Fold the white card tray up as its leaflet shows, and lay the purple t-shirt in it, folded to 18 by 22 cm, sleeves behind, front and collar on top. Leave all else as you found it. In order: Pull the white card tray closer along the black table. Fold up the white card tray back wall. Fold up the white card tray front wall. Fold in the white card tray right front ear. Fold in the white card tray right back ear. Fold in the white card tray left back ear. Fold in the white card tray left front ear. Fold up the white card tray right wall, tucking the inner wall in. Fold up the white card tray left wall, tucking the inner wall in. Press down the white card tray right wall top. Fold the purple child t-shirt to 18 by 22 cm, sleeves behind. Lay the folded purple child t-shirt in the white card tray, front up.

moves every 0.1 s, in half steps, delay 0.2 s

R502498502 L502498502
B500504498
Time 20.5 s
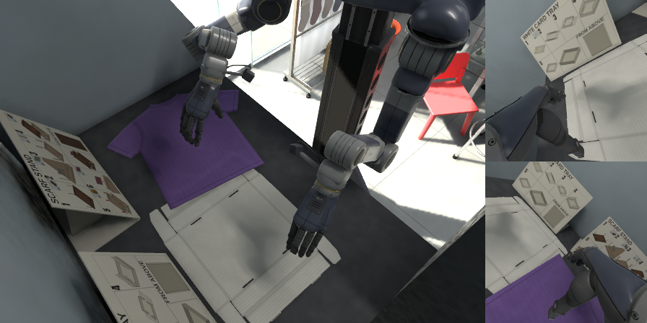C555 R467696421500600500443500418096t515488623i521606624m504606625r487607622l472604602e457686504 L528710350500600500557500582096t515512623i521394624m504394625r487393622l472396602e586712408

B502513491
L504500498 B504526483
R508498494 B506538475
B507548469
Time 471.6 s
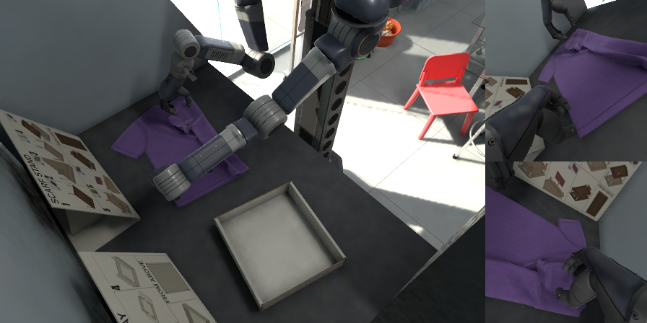C555 R436726469521597507408523468037t515521624i521573625m504573625r487574622l472575609e504713507 L438734393496600497547500412031t515477624i521430625m504430626r487429622l473428609e507682417

R451500474498526510500
R451502474498526508500
R451502472500524508500
R451502472500524508500
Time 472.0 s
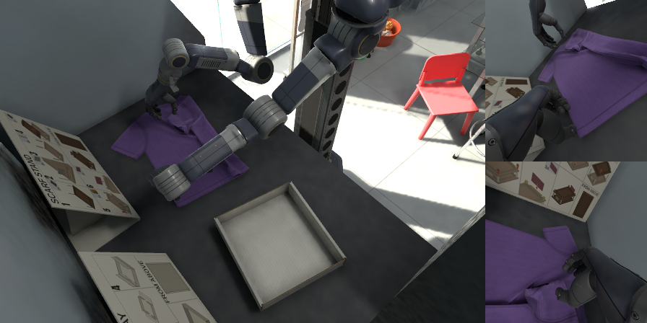C555 R424726463517599503402517486037t515521624i521573625m504573625r487574622l472575609e502708496 L438734393496600497547500412031t515477624i521430625m504430626r487429622l473428609e507682417

R451500472498524508500
R451500472498526508500
R451502472498526510500
R451504474500524508500
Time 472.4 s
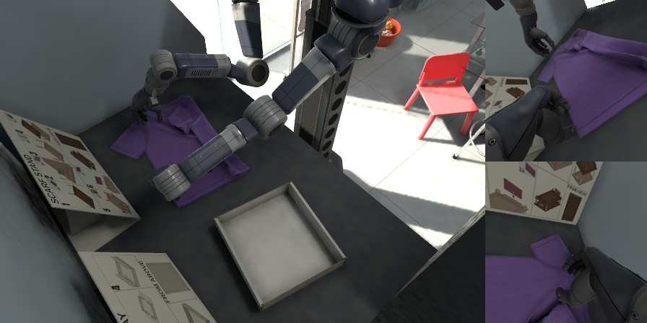C555 R412727456512599501401512505037t515521624i521573625m504573625r487574622l472575609e498703486 L438734393496600497547500412031t515477624i521430625m504430626r487429622l473428609e507682417

R453508474500522508500
R453512474500522508500e467470469
R453518474500520506500
R455520474500520506500
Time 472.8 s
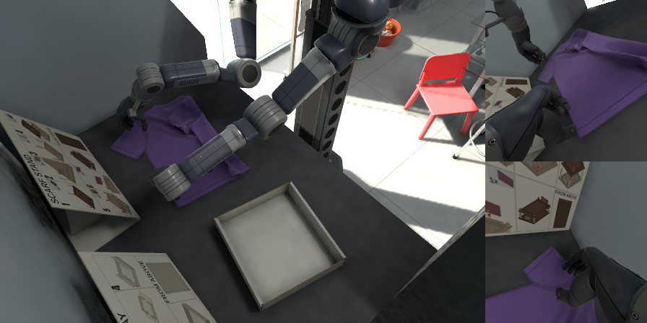C555 R401728450506600499403506524037t515521624i521573625m504573625r487574622l472575609e491697479 L438734393496600497547500412031t515477624i521430625m504430626r487429622l473428609e507682417

R455522476502520506500
R457522478502518506500
R475512487500510504500
hold
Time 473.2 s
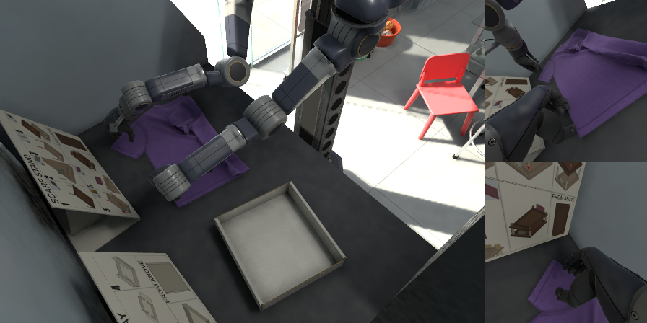C555 R390733444502600500408502539037t515521624i521573625m504573625r487574622l472575609e482691474 L438734393496600497547500412031t515477624i521430625m504430626r487429622l473428609e507682418

R502498502
hold
R502500502 L502502502
R500512504 L502512504
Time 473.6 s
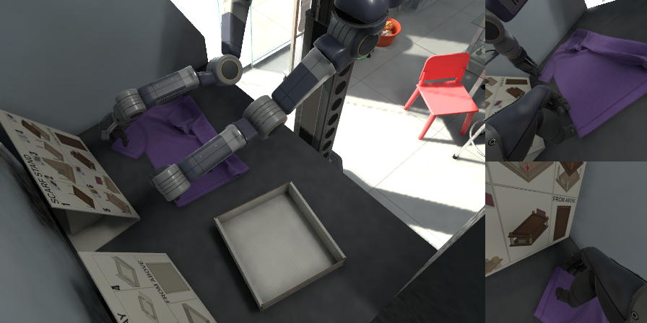C555 R386734442500600500410500543037t515521624i521573625m504573625r487574622l472575609e478689473 L438734393496600497547500412031t515477624i521430625m504430626r487429622l473428609e507682418

R498524508 L500522506
R498528508500502500500 L500528508
R500526508 L502524506
R502514506 L502514504
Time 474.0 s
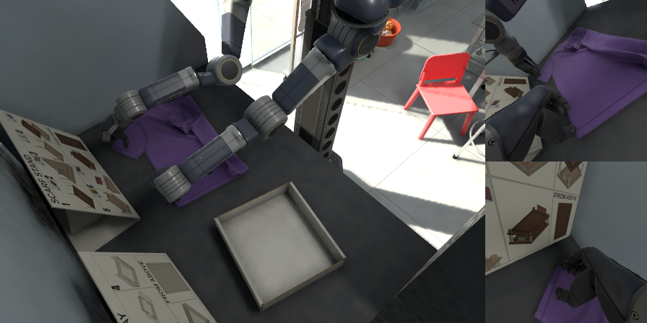C555 R386737442500600500410500543037t515521624i521573625m504573625r487574622l472575609e478690474 L438737393496600497547500412031t515477624i521430625m504430626r487429622l473428609e508682418

hold
hold
hold
hold
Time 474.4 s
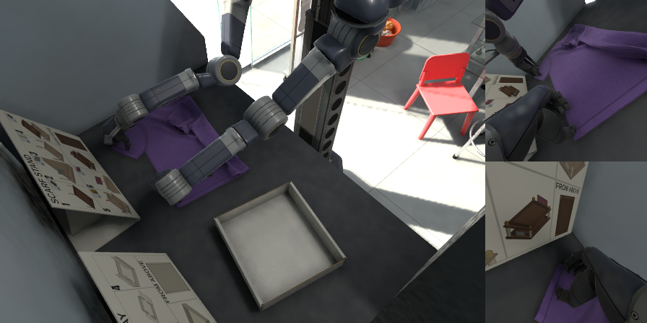C555 R386741443500600500410500544037t515521624i521573625m504573625r487574622l472575609e477691475 L437741394496600497547500412031t515477624i521430625m504430626r487429622l473428609e508682417

hold
L504498504
hold
L502498504
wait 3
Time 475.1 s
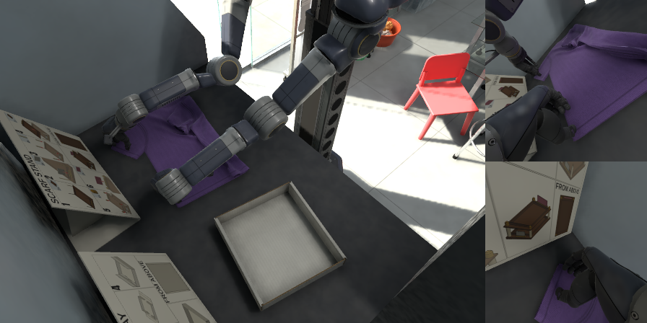C555 R386741443500600500410500544037t515521624i521573625m504573625r487574622l472575609e477690475 L437741394496600497547500412031t515477624i521430625m504430626r487429622l473428609e508683418

R500502502 L502502502
R500504502 L502504502
R502504502 L502504502
R502504502 L502506502
R502506502
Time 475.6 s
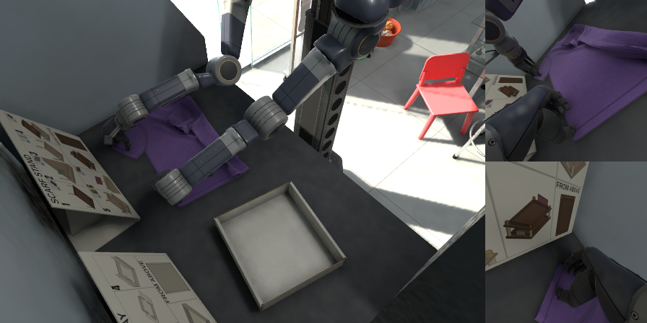C555 R386742443500600500410500544037t515521624i521573625m504573625r487574622l472575609e477690475 L437741394496600497547500412031t515477624i521430625m504430626r487429622l473428609e508683417

R502508502 L502504500500500500500
R502508502500500500500 Li500499501
Rt500499501
L502506502i500499500
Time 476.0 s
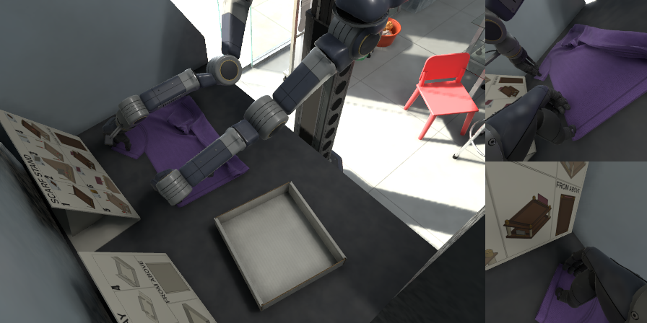C555 R386742443500600500410500544037t515521624i521573625m504573625r487574622l472575609e477691475 L437741394495600498547500412031t515477624i521430625m504430626r487429622l473428609e508682417

L502506502
Rt500504500i500496500m500497500r500495500l500495500 Lt500496500i500505500m500505500r500505500l500504500
Rt500505500m500496500 Lt500495500i500504500r500506500l500505500
R504506500i500495500m500496500r500495500l500494500 Li500505500m500506500r500506500l500505500
R506506500t500506500i500495500m500496500r500495500l500495500 L502506502t500495500i500506500m500506500r500506500l500505500
R506506500t500506500i500495500m500496500r500495500l500495500 L502506502t500495500m500506500r500506500l500505500
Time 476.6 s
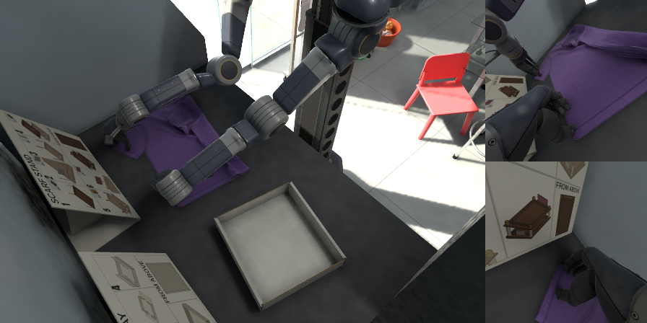C555 R386742443500600500410500544035t515521625i521572625m504571625r488570622l472572609e477691475 L437741394495600498547501412027t515474624i521431626m504433626r487433622l473431609e508682417

R506506500t500506500i500494500m500496501r500495500l500495500 L502508502i500501500m500506500r500506500l500505500
R506506500t500507499i500494499m500496500r500495500l500495500 L502508502t500495500i500500499m500506500r500506500l500505500
R506506500t500508499i500493499m500495500r500495500l500495500 Lt500495500m500506499r500506500l500505500
R506508500i500494500m500495500r500494500l500495500 L502506502t500495500m500506500r500506500l500505500
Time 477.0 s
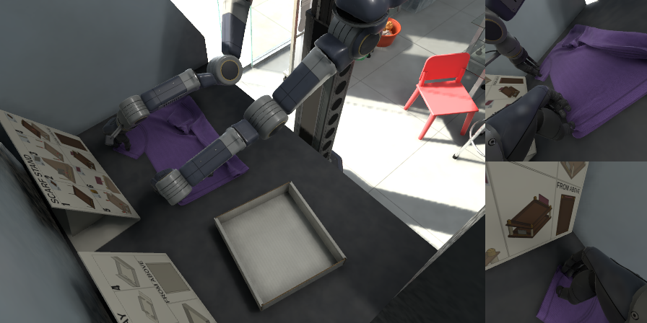C555 R387741443500600500410500544027t515525625i521567626m504566625r488564622l472565609e478691475 L437741395495600498547501412017t515469625i521433626m504441626r487440622l473437609e508682417

R506506502m500495500r500494500l500495500 L502506504t500493500m500506500r500506499l500505500
R506506502t501506500i500495500m500495500r500494500l501495500 Lt500493499m500505500r500506499l500505500
Rt501506500i500493500m500495500r500494500l501495500 Lt500496499m500501500r500501500l500502500
R504508502t500506500m500495500r500494500l500495500 Lt500489497i499505499m500502499r500497500
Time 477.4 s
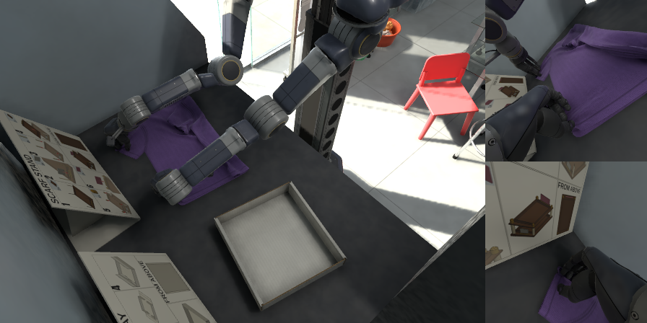C555 R388741442500600500410500544016t514530625i521561626m504561625r487557622l472559609e478691475 L437741394495600498548500412011t515467625i521432625m504448626r487448622l473443609e508682417

Rt500508499i500492499m500494500r500494500l500495500 Lt501483494i499509498m500504498
Rt500508499i500496499m500494500l500495500 Lt502481493i499510498m500505498
Rt500508499m500494499 L502506502
Rt500507500m500494500 Lr500501500
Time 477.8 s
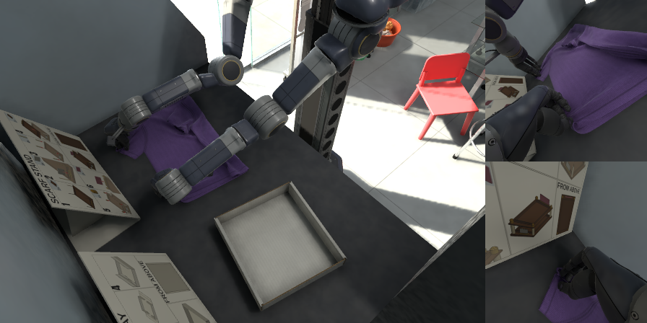C555 R388741442499600500410499544006t515535625i521557627m504554626r487550622l472552609e478691475 L437742395495600498547500412000t515457623i521435625m504451625r487448621l473446609e508682417

Rt501507499m500495499 Li500505499l500501500
Rt501510497i500493498m500496498
Rt503524490i499485495m501492496
Rt505536481i498479491m501489494
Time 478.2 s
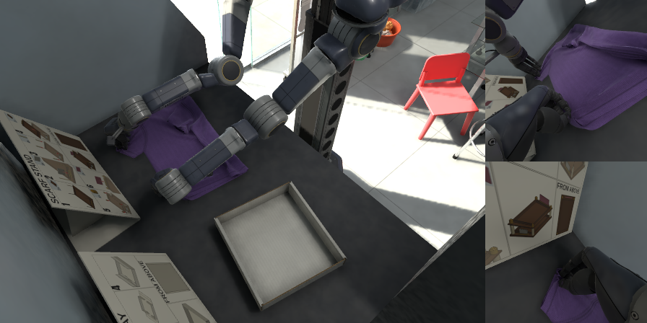C555 R387741442499600500410499544000t514539626i521556626m504551627r487547622l472549609e478691475 L437742395495600498547500412000t517449620i520438624m504454624r487448621l473446609e508682417

Rt505539478i498478489m501488493
hold
R504508500m503489494
hold
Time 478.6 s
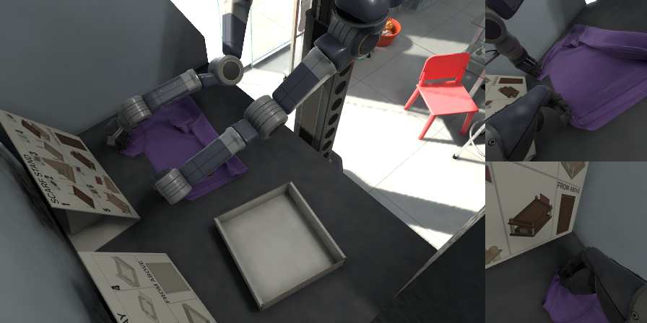C555 R388741442499600500410499544000t514543624i522553626m502549626r487547622l472549609e478691475 L437742395495600498547501412000t517449620i521439625m504454624r487448621l473446609e508682417

R504504502 Lm501502499
R508494504498500500500 L506498502498500500500
R512482506496502500500 L508492502
R512470508496502500500 L508486504498500502500m500502499
R512466508496500502500 L506482508
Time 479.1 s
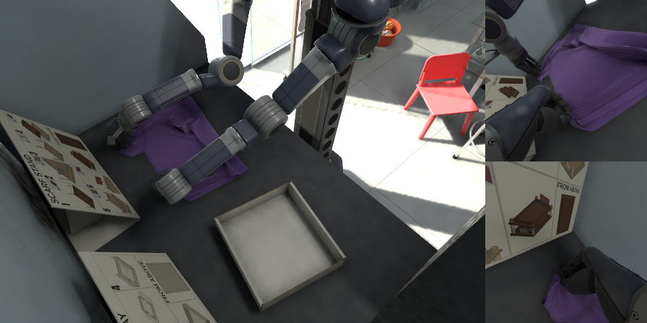C555 R388741442499600499410500544000t514543624i521553626m502549626r487547622l472549609e479692475 L437741395495600498547500412000t517449620i521439625m505454624r487448621l473446609e508683418

R510468508496500502500 L506482508498500502500
R510470508496502500500 L506482506i500505498
R510472508496502500500 L506484506498500502500t498509505i500502501m499499502r500504500l500504500
R506482504 Lt498508505m499499501r500505500l500505500
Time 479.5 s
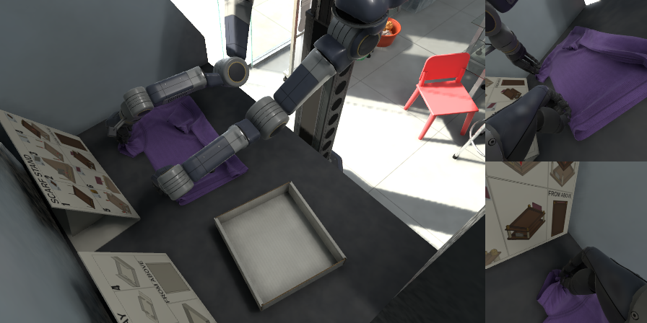C555 R390735443498600496410500544000t514543624i521553626m502549626r487547622l472549609e483693475 L438738396494600497547500412000t517449620i521439625m505454624r487448621l473446609e509686420

R504494502 Li500504501m500495501r501500500l499500500
Li500506500l500498500
Li500507499r500497500l500497500
R502498502 Li500507499
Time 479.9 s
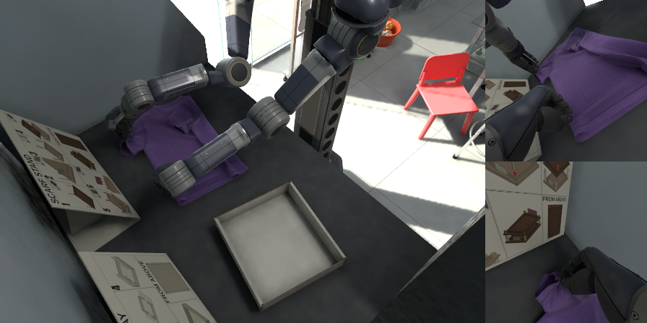C555 R392731444498600494411501545000t514543624i521553626m502549626r487547622l472549609e484693475 L439737396493600496547500412000t516454624i521441626m504453625r487452621l473450609e510688422

L502496502500494500500i500503500m500499500r500499500l500498500
L502494500502480500500t499507500i500495500m500492500r500492501l499493501
L502492498502470498500t499516500i500486501m500486501r500483501l499488501
L502492498502466498500t500519499i500487499m500484500r500481500l499483500
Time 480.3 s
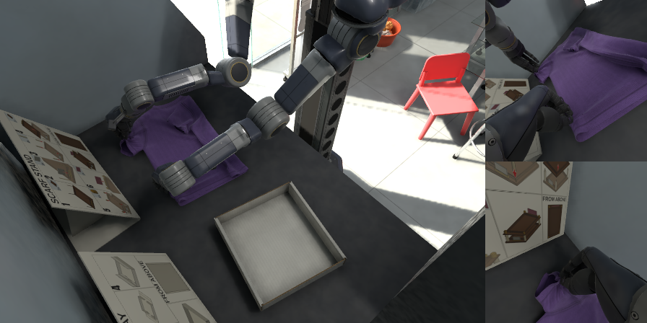C555 R392731444498600494411501545000t514543624i521553626m502549626r487547622l472549609e484693475 L439736396493600496549500413000t516457625i521446626m504449625r488449621l473447609e510688422

L500492498502464498500t500515499i500488499m500487499r500488499l500487499
L500492498502464498500m500492500r500494499l501491499
L500490498502464498500t500503500m500496500r500498500
L500492498502466498500
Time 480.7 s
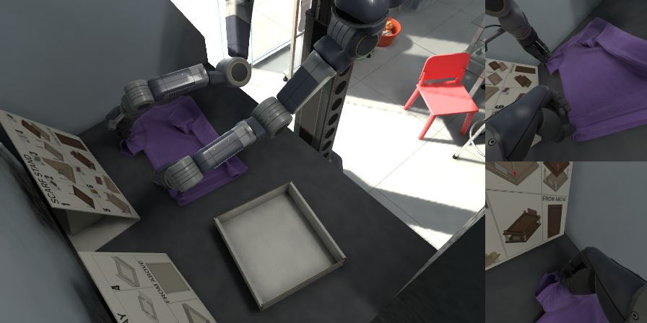C555 R392731444498600494411501545000t514543624i521553626m502549626r487547622l472549609e484693475 L439735396496600496569500428028t515475624i521432626m504432625r488430622l472430610e512693426

L500494498502466498500
L502496496502466500500
L502496498500466500500
L502498498500464500500
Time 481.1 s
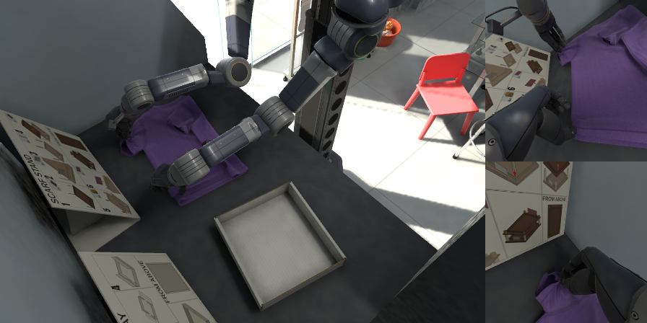C555 R392731444498600494411501545000t514543624i521553626m502549626r487547622l472549609e484693475 L438733395498600497586500449035t515478624i521428625m504429625r488428622l473426609e515696431

L500500498502464500500
L502500498502466500500
L502500498500466500500
L500500498500464500500
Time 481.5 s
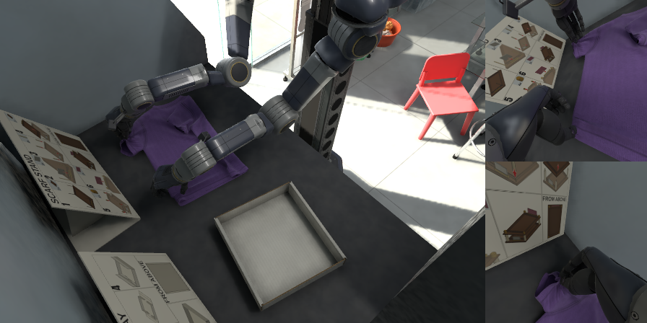C555 R392731444498600494411501545000t514543624i521553626m502549626r487547622l472549609e484693475 L438733394499600498597500475035t515478624i521428625m504429625r488428622l473426609e518700436

L500500498500464500500
L500500498502466500500e503504522
L502500496502466500500
L502504498500466500500
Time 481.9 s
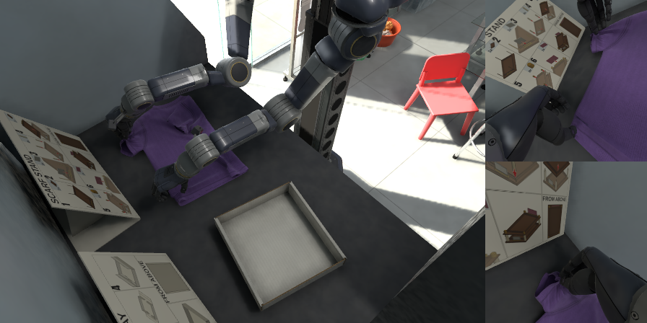C555 R392731444498600494411501545000t514543624i521553626m502549626r487547622l472549609e484693475 L438733393500600499600500502035t515478624i521428625m504429625r488428622l473426609e520703440

L502506498500466500500
L502510498500464500500
L502510500500470500500
L502506502500486500500
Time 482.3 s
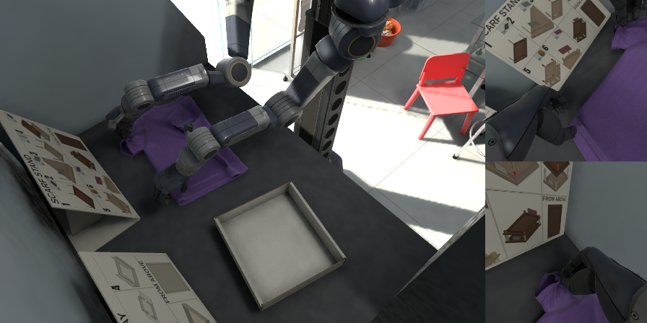C555 R392731444498600494411501545000t514543624i521553626m502549626r487547622l472549609e484693475 L438734392500600500596500528035t515478624i521428625m504429625r488428622l473426609e522704444

hold
hold
hold
L502504500
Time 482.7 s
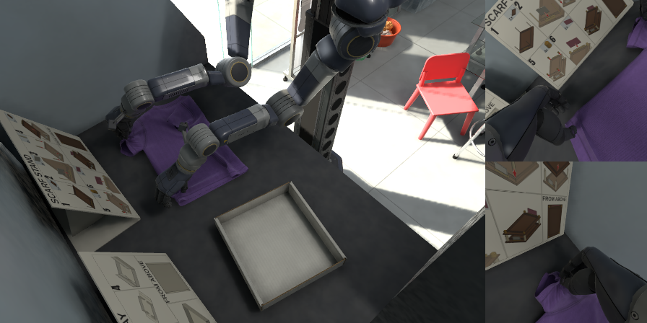C555 R392731444498600494411501545000t514543624i521553626m502549626r487547622l472549609e484693475 L439736392500600500591500541035t515478624i521428625m504428625r488428622l473426609e523705446

L502510500
L502514500
L502514500
L502514500
L502514500
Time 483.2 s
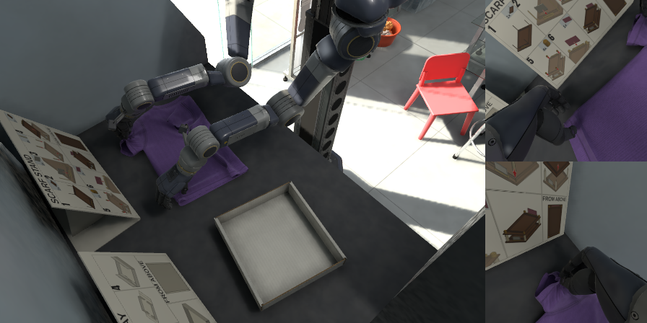C555 R392731444498600494411501545000t514543624i521553626m502549626r487547622l472549609e484693475 L439738392500600500591500540035t515478624i521428625m504428625r488428622l473426609e523705446

L502508500
hold
hold
hold
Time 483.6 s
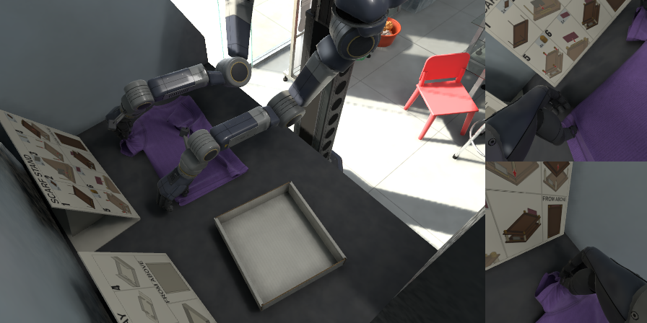C555 R392731444498600494411501545000t514543624i521553626m502549626r487547622l472549609e484693475 L439741392500600500591500540035t515478624i521428625m504428625r488428622l473426609e524705446

hold
L500498500
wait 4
L502502500
hold
L502502502500498500500
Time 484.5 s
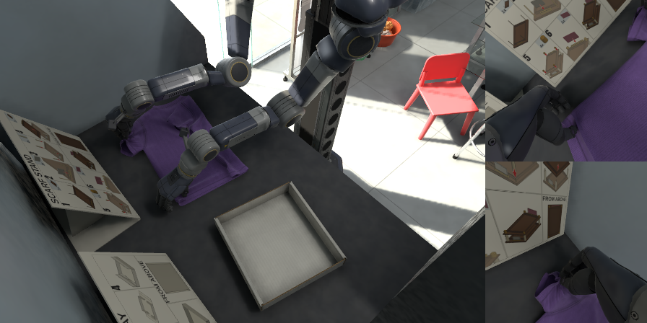C555 R392731444498600494411501545000t514543624i521553626m502549626r487547622l472549609e484693475 L438741391500600500591500540035t515478624i521428625m504428625r488428622l473426609e524705446

L502502502
hold
L502502502
hold
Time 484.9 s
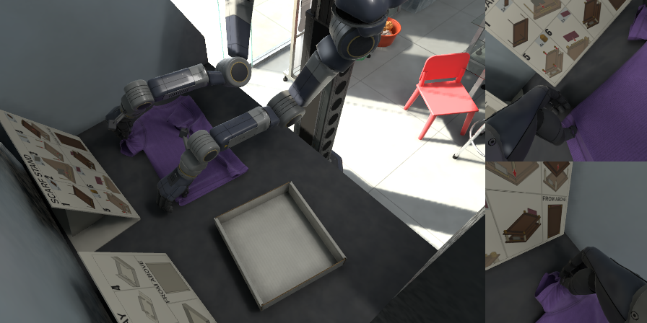C555 R392731444498600494411501545000t514543624i521553626m502549626r487547622l472549609e484693475 L438742391500600500591500541035t515478624i521428625m504428625r488428622l473426609e524705446

hold
Lt500495500i500505500m500505500r500505500l500505500
L504502502
L504502504t500495500i500505500m500505500r500505500l500505500
L504502504t500495500i500505500m500505500r500505500l500505500
L506502504t500495500i500505500m500505500r500505500l500505500
Lt501494500i500505500m500505500r500505500l500505500
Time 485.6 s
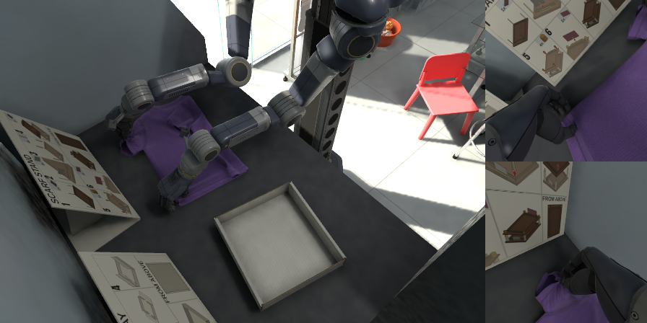C555 R392731444498600494411501545000t514543624i521553626m502549626r487547622l472549609e484693475 L439742392500600500591500541027t515476624i521433625m504433625r488433622l473431609e524705446

L504502504t500494500i500505500m500505500r500505500l500505500
L504504504t500494500i500505500m500505500r500505500l500505500
L504504504t500493500i500506500m500505500r500505500l500505500
L506504504t501492499i500506500m500505500r500505500l500505500
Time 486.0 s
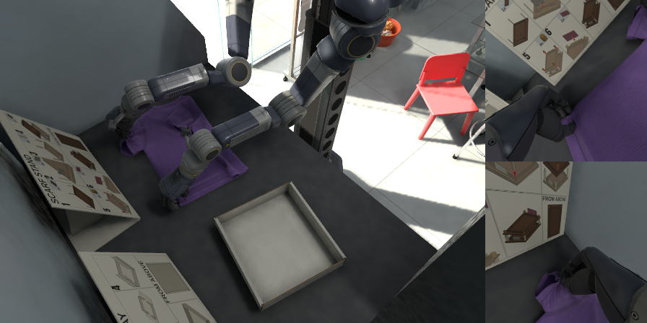C555 R392731444498600494411501545000t514543624i521553626m502549626r487547622l472549609e484693475 L440741392500600500591500541017t515472625i521439626m504440625r488439622l473437609e525706446

Lt501491499i500506500m500505500r500505500l500505500
L502504502t501491499i500507499m500505500r500506500l500505500
Lt501497499i500507499m500505500r500506500l500505500
Lm500506500r500506500l500505500
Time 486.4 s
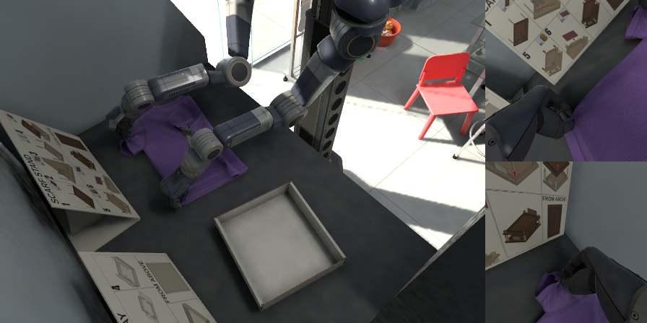C555 R392731444498600494411501545000t514543624i521553626m502549626r487547622l472549609e484693475 L441741392500600500591500541006t514467625i521446626m504446626r487445622l473443609e526706446

Lt501489497i499503499m500502499l500504500
Lt503474491i499510496m500504497
Lt505462482i498516491m501507494
Lt505461480i497519490m501509495
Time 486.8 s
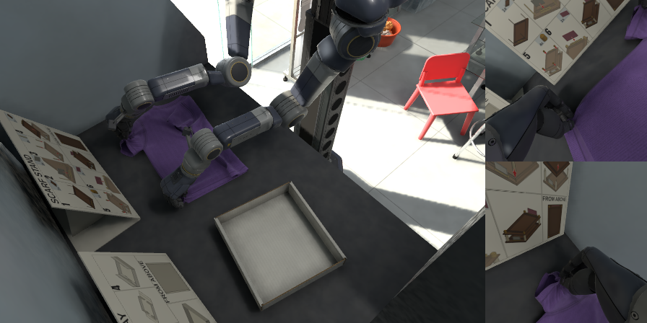C555 R392731444498600494411501545000t514543624i521553626m502549626r487547622l472549609e484693475 L440741392500600500591500541000t515466625i521451625m504451626r487453622l473450610e526706446

Li497520490m501509495
Lt505463480
hold
hold
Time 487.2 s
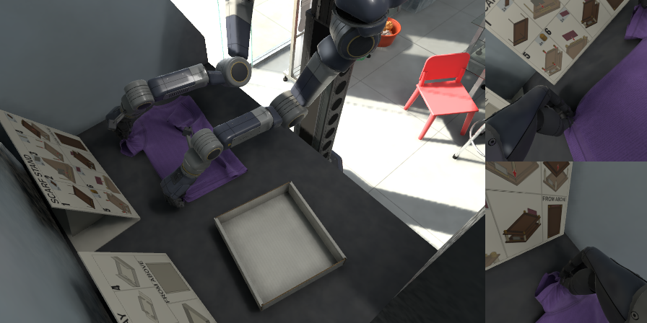C555 R392731444498600494411501545000t514543624i521553626m502549626r487547622l472549609e484693475 L441742392500600500591500541000t515461624i522449626m505450625r487453622l473451609e526707446

R502494502 L502498504498502502500
R504490504498500502500 L504492506
R506488504 L504488506498500504500
R506488504 L504484504
R506488504498500502500 L506486504498500504500
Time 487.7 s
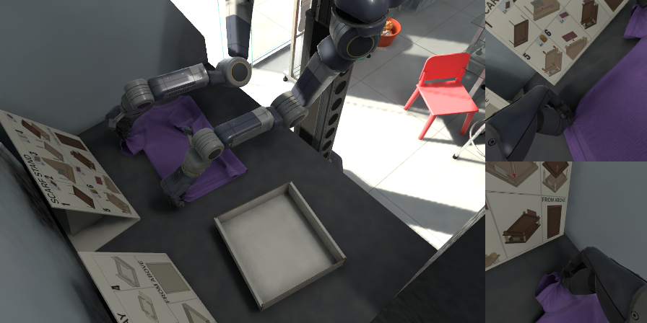C555 R392730444498600494411501545000t514543624i521553626m502549626r487547622l472549609e485693475 L441741393499600499591501541000t515460624i521449626m506450625r487453622l473451609e527707447

R506488504 L506486504
R508488506 L506488504498500502500
R510484506498502502500 L504486504498500504500
R512482508 L506486506498500504500
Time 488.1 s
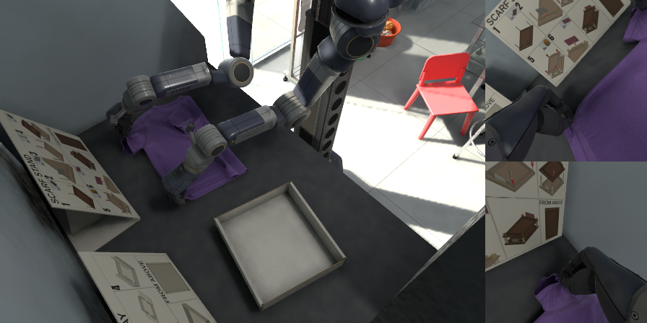C555 R393727445497600493411500545000t514543624i521553626m502549626r487547622l472549609e486694475 L442738393497600498591504541000t515460624i521449626m506450625r487453622l473451609e528708448

R514480509496500502500 L508486508498500506500
R516478511496500502500 L510488508498502506500
R518478511496502502500 L510488506496500506500
R518478511496502502500 L510488506496500506500
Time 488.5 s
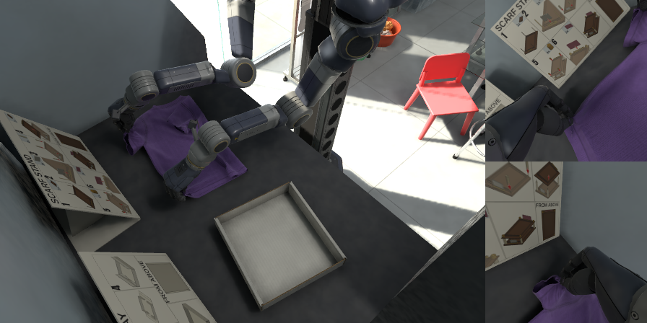C555 R395724446495599491411500545000t514543624i521553626m502549626r487547622l472549609e489695476 L443735394493600497591508541000t515460624i521449626m506450625r487453622l473451609e531709448

R519478513496502502500 L510490508498500506500
R518476511 L510488508498500506500
R516478511496500502500 L510488506498500506500
R510486508 L506492504498500504500
